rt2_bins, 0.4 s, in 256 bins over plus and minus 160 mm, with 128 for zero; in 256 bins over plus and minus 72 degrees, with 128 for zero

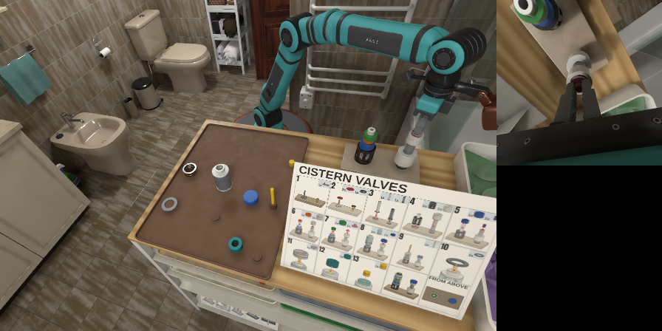R 787 322 185, 0 0 -100, -64 77 0, 10. Base. Camera 1304 -191 737, -67 2 -74, 15 98 -11

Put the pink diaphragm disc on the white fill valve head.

0 128 129 122 128 128 128 255 128 128 128
